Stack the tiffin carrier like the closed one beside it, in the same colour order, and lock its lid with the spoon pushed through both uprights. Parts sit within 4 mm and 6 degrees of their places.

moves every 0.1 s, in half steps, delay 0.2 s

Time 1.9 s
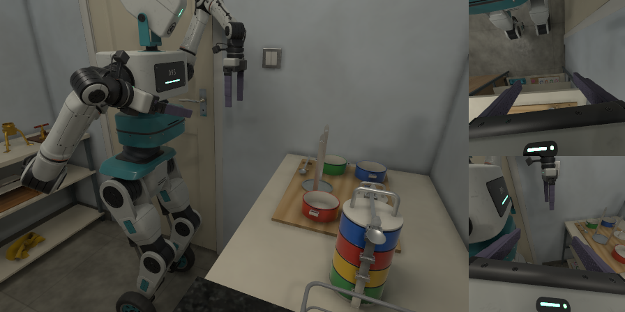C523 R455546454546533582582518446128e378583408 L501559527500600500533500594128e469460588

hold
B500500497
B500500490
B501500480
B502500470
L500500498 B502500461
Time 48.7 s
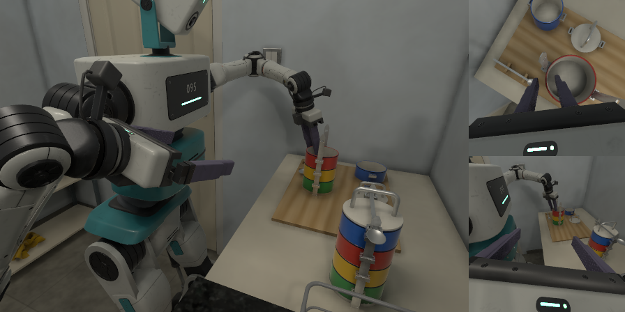C523 R486547363547533582582518446128e409583318 L576592485533594509528500404040e520521546

L502446563502496498500
L527468582502494498500
L554492576500494498500
L576512553502496498500
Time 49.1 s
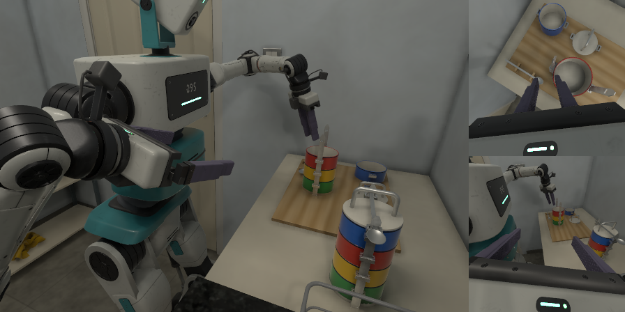C523 R486546363547533582582518446128e409583318 L575579494534594510530500405040e512524551

L589530527502496498500e534484477
L596542508e548476466
L597544504500498498500e554478458
L597544504500498498500
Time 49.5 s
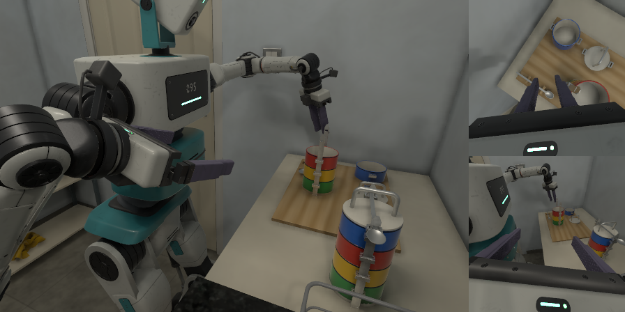C523 R486546363547533582582518446128e409583318 L592583503534593512533500406040e518522547

L597544504503498496500
L595546502503498496500
L591546503
L577548503
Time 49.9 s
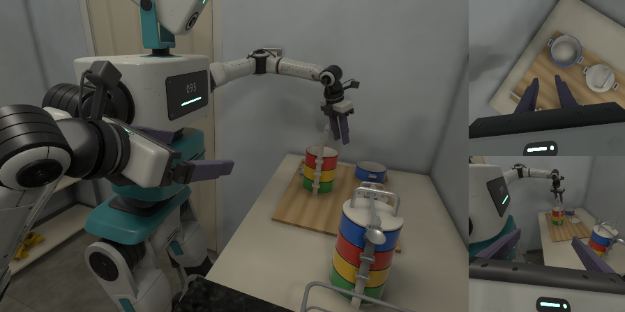C523 R486546363547533582582518446128e409583318 L613593504534593513535501406040e530520536

L556550503
L538546502500498498500
L522536502
L510522502
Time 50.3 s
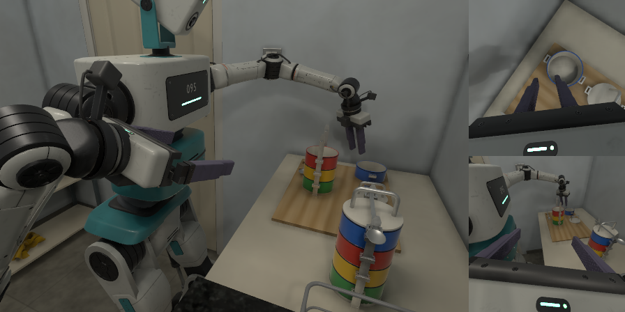C523 R486547363547533582582518446128e409583318 L628603506534593514535501406040e538525525

hold
hold
hold
hold
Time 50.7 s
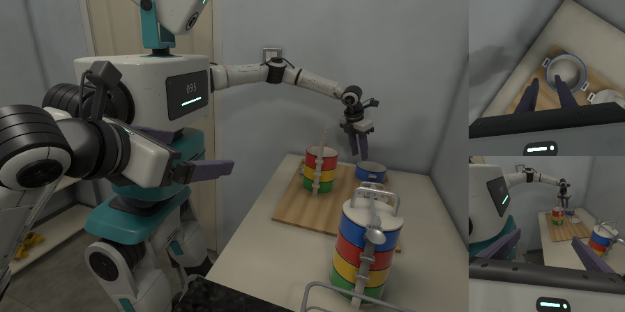C523 R486547363547533582582518446128e409583318 L630607506534593514536500407040e539526524

L506516501
L513532504
L517542507
L517544505498502498500
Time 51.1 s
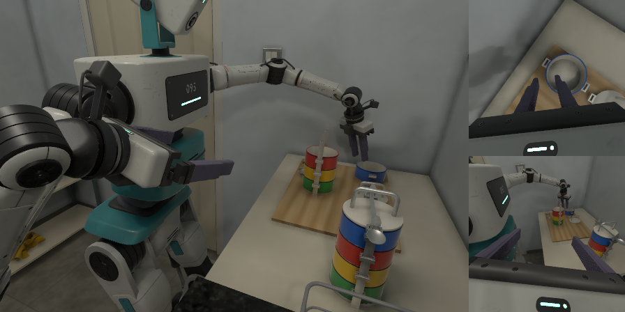C523 R486547363547533582582518446128e409583318 L631610506534593514536501407040e540528523

L513538504
L510528504500500500500
L506514503
L502504500
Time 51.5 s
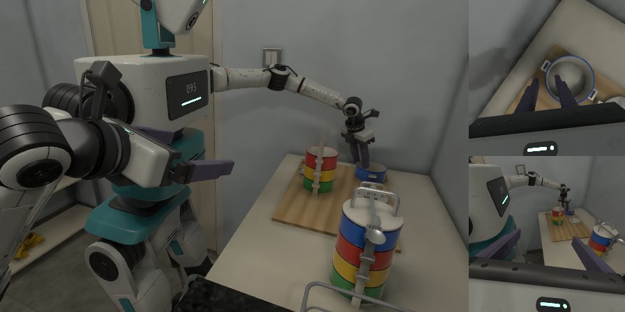C523 R486546363547533582582518446128e409583318 L634619507535593513535500406040e542533519

hold
hold
L500500500500500500460
hold
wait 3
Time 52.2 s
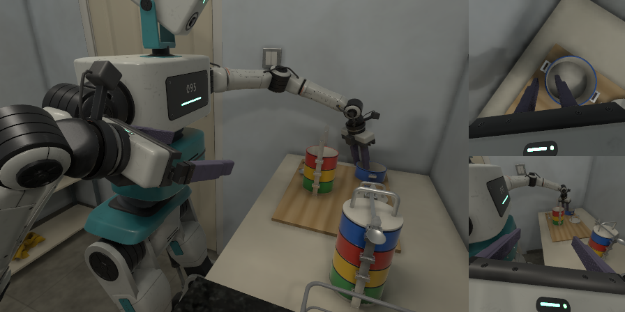C523 R486547363547533582582518446128e409583318 L634619507535593513536500407040e542533519

hold
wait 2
L500498500
L500484500
L498464500
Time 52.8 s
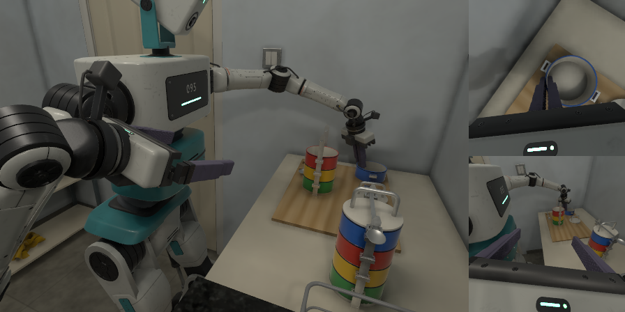C523 R486547363547533582582518446128e409583318 L634619507535593513536500407005e542533519

L489440494
L477422490e479450531
L462414485500502500500e473446538
L449412479e466460545
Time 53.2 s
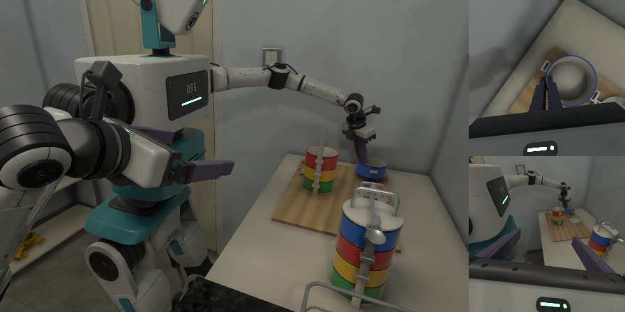C523 R486547363547533582582518446128e409583318 L633610507535593513535500407005e540526523

L445414479e464468543
L445414479498502500500e468466535
L445414477e468472531
L445412477500502502500e474478524
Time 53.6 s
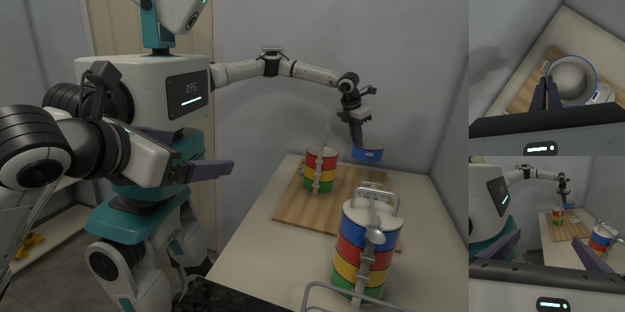C523 R486547363547533582582518446128e409583318 L622591503536592513534500406005e532518532

L445412477e477476518
L445414477e477474514
L445412477500502502500
L445414477
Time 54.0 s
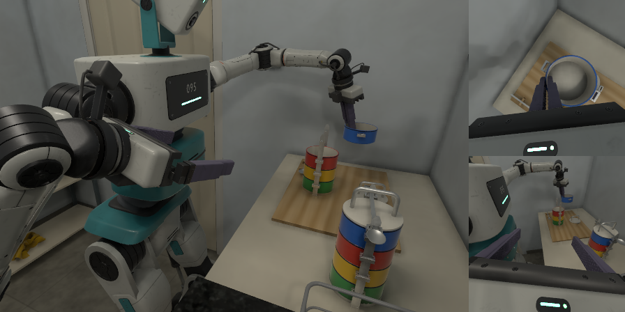C523 R486546363547533582582518446128e409583318 L610572498536593512533500406005e527512537

L440420474498502500500
L432432470498502500500
L422468467500502502500
L419504466500502502500
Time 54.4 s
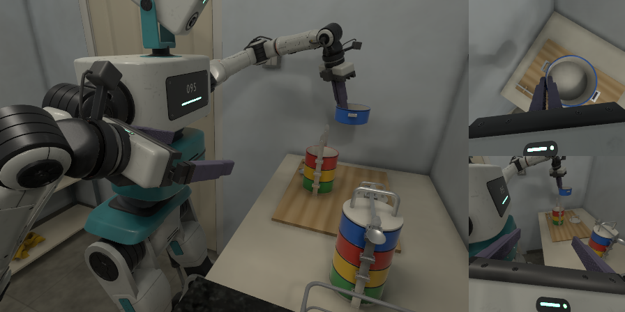C523 R486547363547533582582518446128e409583318 L597554493536592511531499405005e523509540

L426526469500502502500
L443532476
L466532484498502502500
L485526491
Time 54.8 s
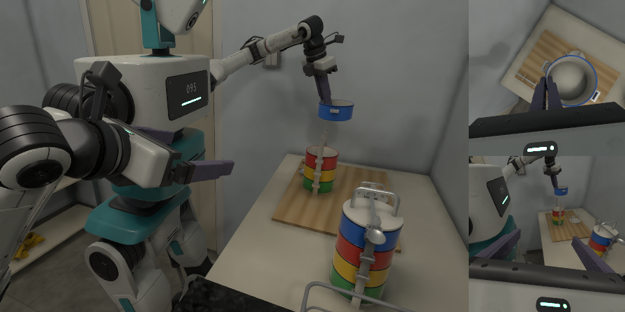C523 R486546363547533582582518446128e409583318 L580555486536592511530500404005e520511543

L496516497
hold
hold
hold
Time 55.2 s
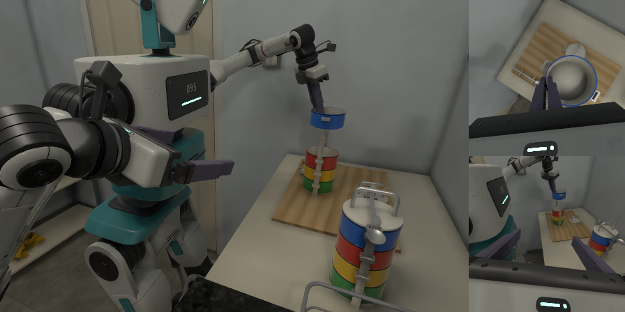C523 R486546363547533582582518446128e409583318 L577559485536593510529499404005e520512544

L500510500
L500524500e498502502
L498534500500502500500
L498536500
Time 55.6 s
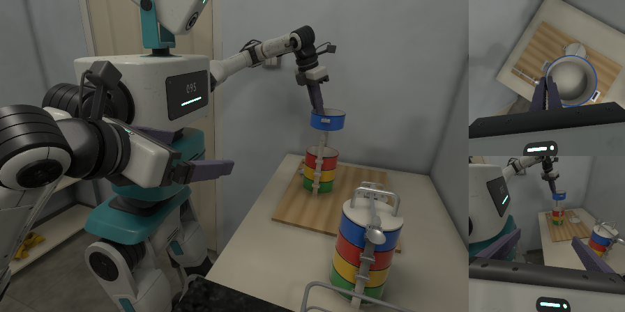C523 R486547363547533582582518446128e409583318 L577562485536593511529500404005e519513544

L500534500
L500528500
L500520500
L500516500
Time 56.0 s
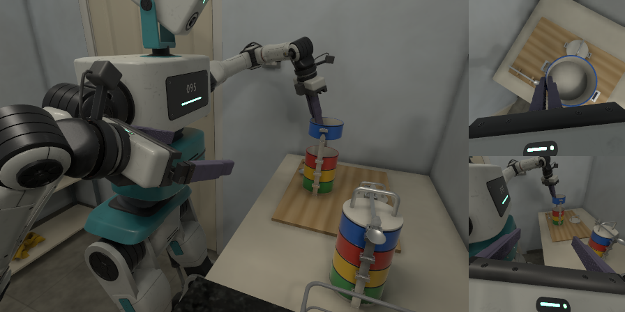C523 R486547363547533582582518446128e409583318 L577570485536593510528500404005e519515545

L500508500
hold
hold
L498516500
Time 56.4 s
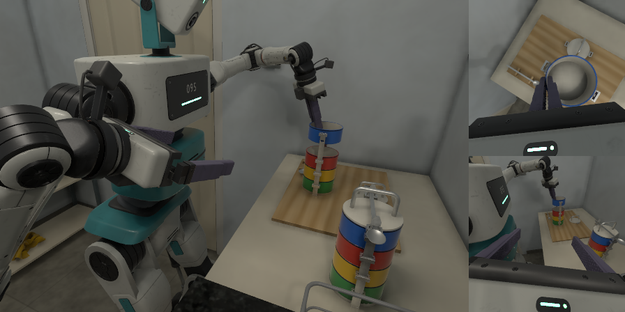C523 R486547363547533582582518446128e409583318 L577572485536593510528500404005e519516545

L500534498
L500544498
L500544500
L500536500
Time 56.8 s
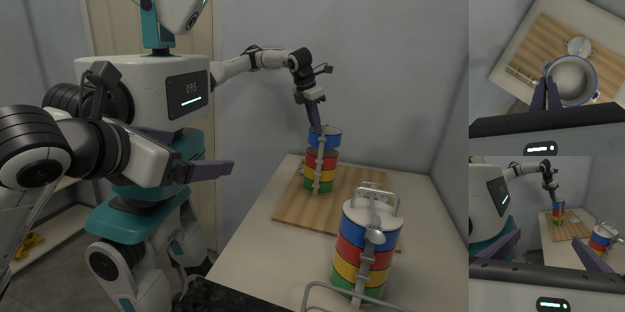C523 R486547363547533582582518446128e409583318 L577578485536593510528500404005e519518545

L498524500
L498510500
hold
L500502500
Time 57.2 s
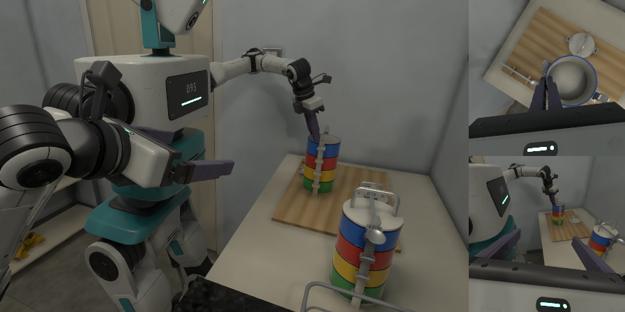C523 R486546363547533582582518446128e409583318 L577584485536593510528500404005e520519546

hold
L500504500500500500540
hold
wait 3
L500498500
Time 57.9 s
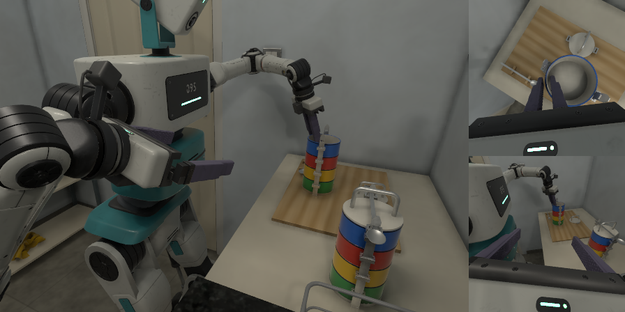C523 R486547363547533582582518446128e409583318 L577584485536593510528500404039e520520545

L500496500
L496484499
L488470496
L485448491500502500500e496478497
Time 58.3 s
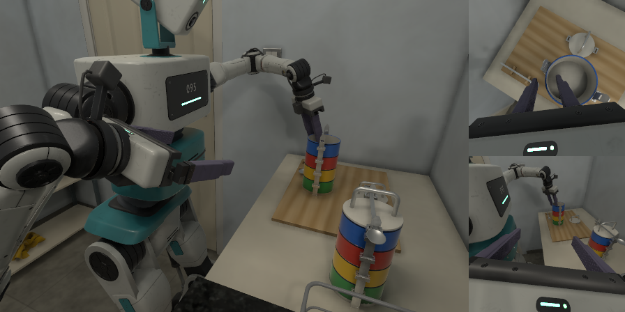C523 R486547363547533582582518446128e409583318 L577584485536593510528500404045e519519546

L490432486500504500500
L521434473500514500500
L555446461500524500500
L575460452500530498500
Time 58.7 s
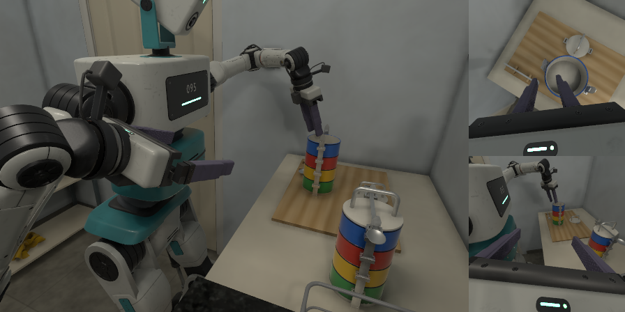C523 R486546363547533582582518446128e409583318 L575571482537593509525499403045e520514544

L581474451500532498500
L579504452500532498500
L576538456501530496500e532498465
L565566464501526496500
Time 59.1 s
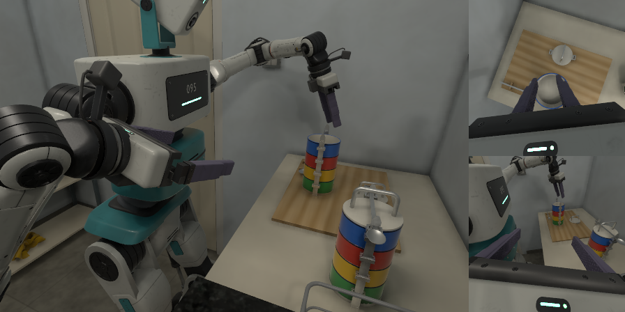C523 R486546363547533582582518446128e409583318 L591564472538593501503499400045e528510534

L556580471499522496500
L549586472499520496500
L547588471500518498500
L545586473500516498500
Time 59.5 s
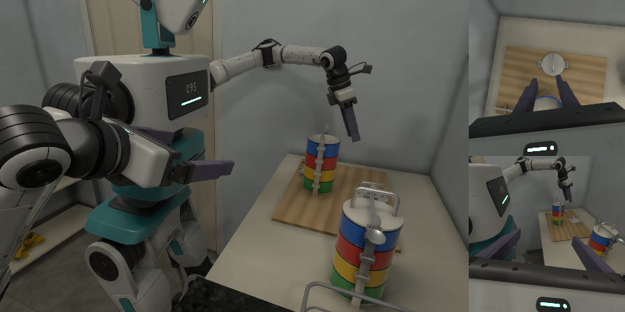C523 R486547363547533582582518446128e409583318 L604578464539592494484500401045e535514528

L542580479498514498500
L535570486498510498500e521526473
L528560489500506498500e516518474
L519544493
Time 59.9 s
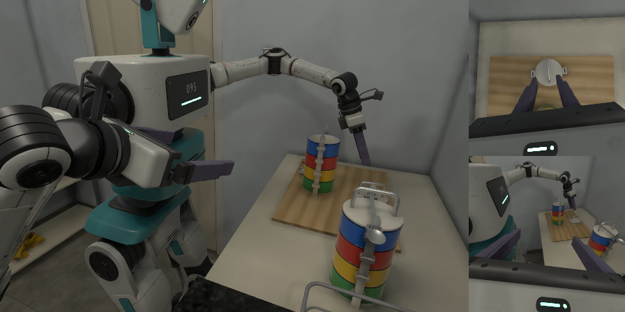C523 R486547363547533582582518446128e409583318 L614596458538592489473500404045e540520520

L511530498
L504514501
L502504500
hold
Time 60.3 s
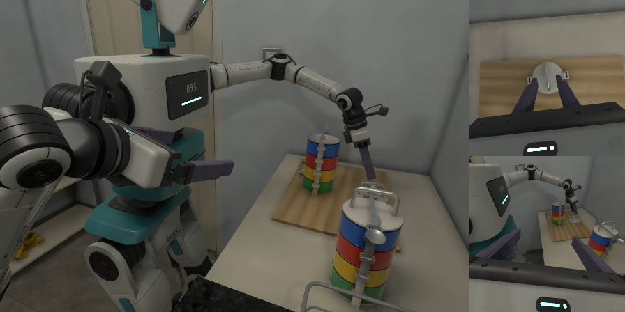C523 R486547363547533582582518446128e409583318 L618604457539592489471500404045e542523517

hold
L504512499
L511526498500502500500
L515536494
L517538495
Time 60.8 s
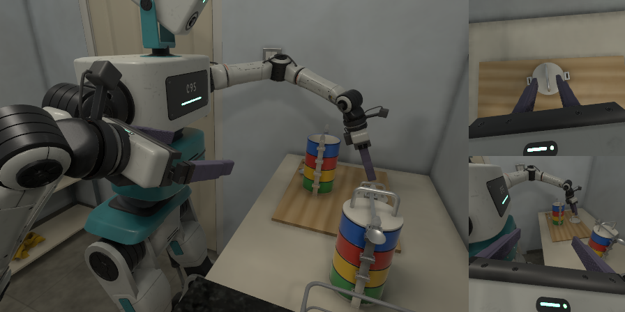C523 R486546363547533582582518446128e409583318 L618606456539591489471500404045e543524516

L515532496
L509524497
L504512499
hold
